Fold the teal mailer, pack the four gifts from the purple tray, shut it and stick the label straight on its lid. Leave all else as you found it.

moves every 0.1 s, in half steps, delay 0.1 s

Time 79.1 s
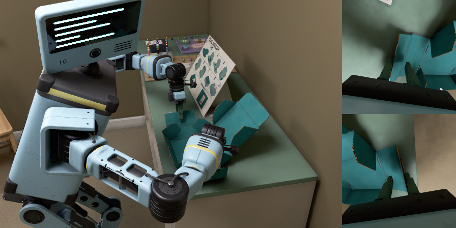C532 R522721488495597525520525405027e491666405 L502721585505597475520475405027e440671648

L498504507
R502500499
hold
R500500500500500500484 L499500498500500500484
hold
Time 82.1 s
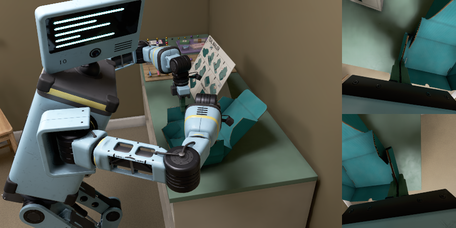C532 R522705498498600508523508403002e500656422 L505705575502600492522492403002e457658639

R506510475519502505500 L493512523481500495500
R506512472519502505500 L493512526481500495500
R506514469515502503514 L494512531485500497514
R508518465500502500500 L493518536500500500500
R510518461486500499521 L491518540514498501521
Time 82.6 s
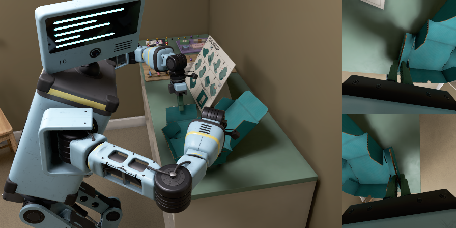C532 R523708491495597524522524405016e494662409 L503709582505597476521476405015e445662647

R508498462482500497500 L492498538518500503500
R508470468486500496510e500472497 L492468532515500503511
R504444479490500498500e502462499 L495444519510500502500
R501436489494504499520 L494438515508500501489
R499456498501514504500 L484460531515500493500
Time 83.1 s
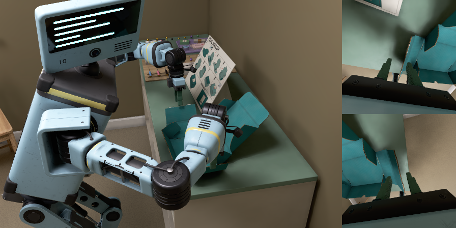C532 R525702483497599512522512403047e493657407 L502702590503599488522488403041e443659649

R498484504509526511500 L472494548521498485500
R498496507513534513500 L472530545519498485500
R499498508514536511500 L481552531512500490500
R499498508514534511500 L492540512506500495500
R499498511514534511540
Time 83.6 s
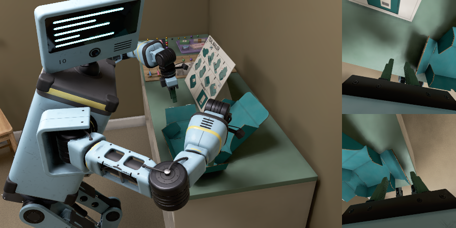C532 R525698484493597522494522403060e492656406 L496706599513599503522500402030e435658653

R499500514509536511540 L500500500
R498500517504536512540
R498498520502536512533e505492506
R498500520499536511500
R498502523496536511500
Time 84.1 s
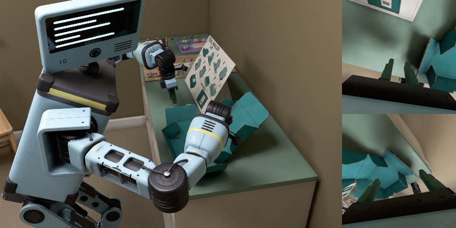C532 R524697489491595530460525412110e492657405 L496706600513599503522500403030e434659653

R498502523496536511500
R498504523496536511500
R498504523497538513500
R498506523497538513500
R496508521496536511500
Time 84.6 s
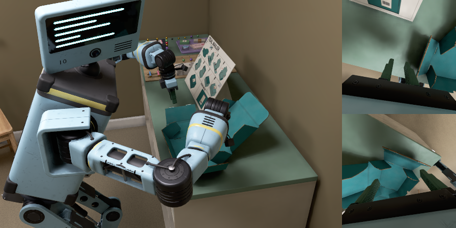C532 R524698495491595530429515431110e494656409 L496706600513599503522500403030e434659653

R496514524496536511500
R496518527498536510500
R496524527499536511500e508502517
R496526524497538513500
R498528523496536511500
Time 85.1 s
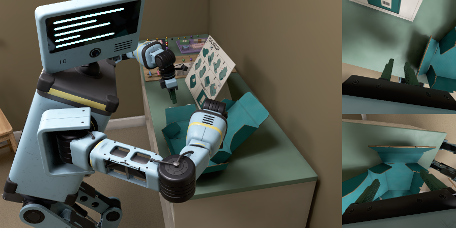C532 R522703501491595530409505459110e497657414 L496706600514599503522500403030e434659653

R496528521498532510500
R497516513499520506500
R499506506500508503500
R498500501500502500500
R500500500
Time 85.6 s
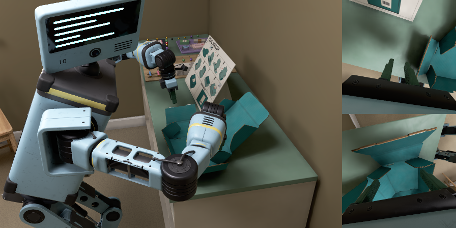C532 R522708505491595530403498477110e498659417 L496706599513599503522500403030e434659653

hold
hold
R506512501501500494500
R508524501501502492500 L502502496
R506526501501502494500 L508508475
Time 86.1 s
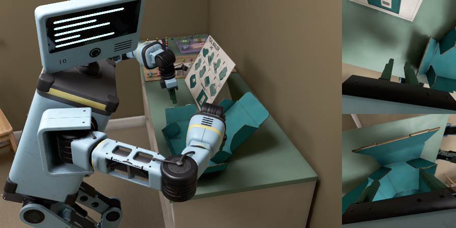C532 R523709505494595530403501478110e498660417 L496706599514599503522500403030e434659653

R502518499 L515514452500500500489
R500512500 L516512443
L516504446
L514492453500502500503
L512484457500502500526
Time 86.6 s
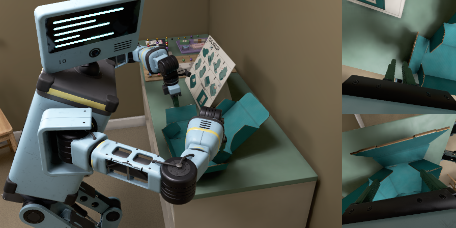C532 R523711505497595531402504479110e498661416 L499708587513599503522500402019e444661648

L512486457
L510492456500500500535
R497510500500498503500 L512498457e535496474
R494510499500498500500 L510504461e531496475
R493512501 L509510467
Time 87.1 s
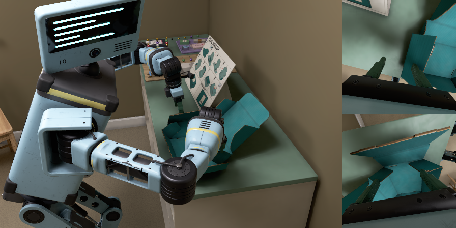C532 R523712505497595532403505478109e497661416 L502706575513599503521500402070e454660641

R491514502499500498487 L507512471
R490516503 L507514477
R490518503500500497471 L506514482
R491520502 L504516486
R491520502500500500477 L504516486
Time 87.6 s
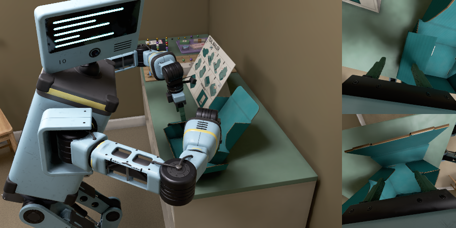C532 R522713506500595532403507478077e497662415 L503708569514599503521500402070e460661636

R490524503498500504500 L504518489
R493524503498500507478 L504518489
R491526502497500513500 L504518492
R494522502496500514483 L503514495
R496522501496500511500 L502510496
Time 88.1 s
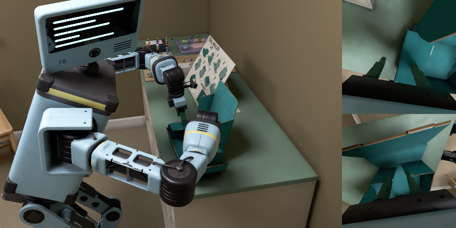C532 R520716506495595531402502478032e497663416 L504712565514599503521500402071e462664633

R498514501498500507500 L503508497
hold
hold
hold
L502508490489500496500
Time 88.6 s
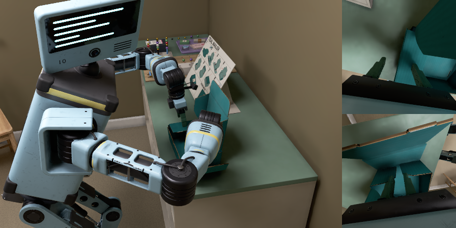C532 R520716507491595531402498478025e498664417 L504713565514599503521500402070e463664633

L504514479478502495525
L506514475473504496500
L507512474475504494504
L508506475483502495494
L505502478
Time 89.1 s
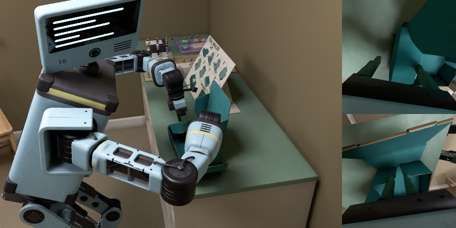C532 R520716507491595531402498478025e498664417 L505715559518597484519480404087e459669636

L506500479500500500494
L506502482
L502510490503500500494
L502520499506500501494e506500495
L501524502507500502494
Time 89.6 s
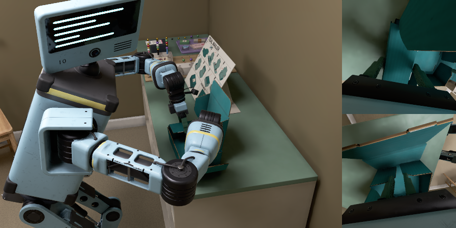C532 R520716507491595531402498478025e498664417 L506717555518597484519481404076e461670633

L501524502507498502494
L501526502507498499500
L501526502507500497494
L501524504509500495500
L501524504509498495494
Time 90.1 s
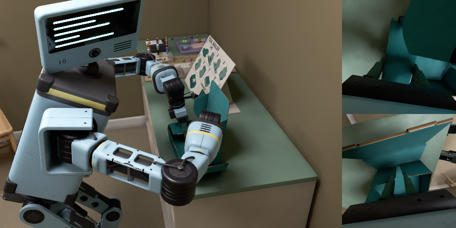C532 R520716507491595530402498478025e498664417 L506722556519598492520489403069e463671631

L500524510512498490500
L501524514515498483494
L501514520517498476500
L502504522517496471494
L505498519515498465500e495500504
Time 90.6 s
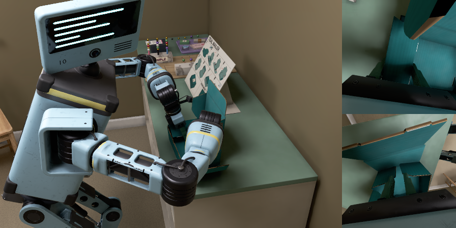C532 R520717507491595531402498478026e498664417 L506726559534594505521498402061e463673630

L505498516512498464500e494502505
L506500513507498471494
L506502511506498479500
L505500509506498488504
hold
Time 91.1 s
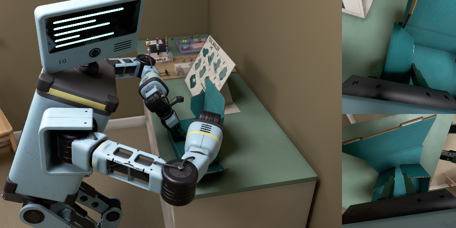C532 R520717507491595531402498478026e498664417 L507726561556582511520499402059e461674631

hold
L502500506502496499504
hold
hold
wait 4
L496502521
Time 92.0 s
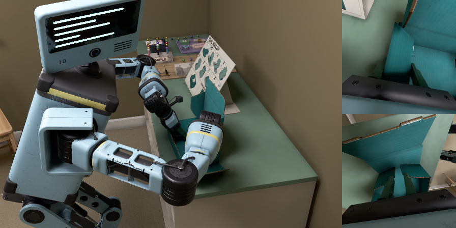C532 R520717507491595531402498478026e498664417 L507726561557581511521499402058e461674631

L492502535503496500500
R499508498498500501500 L493502526502496499504
hold
L500500500
L500500500501500502500
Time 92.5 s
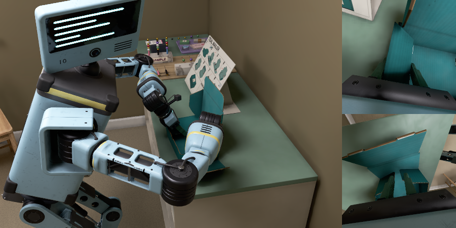C532 R520718507491595530402497478026e498665418 L506726566558581513523500403056e458674634

L501500502501500502504
hold
L500500500500500500504
hold
L500500500499500498504
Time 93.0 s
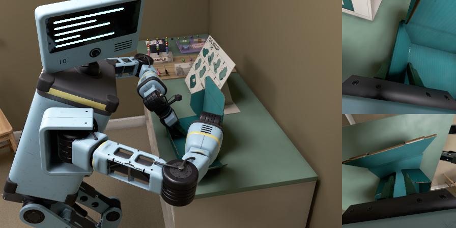C532 R520718506491595530402497478026e498665418 L506726566557581514523501403044e459674634

hold
L500500500500500500504
hold
L502498499500500500504
hold
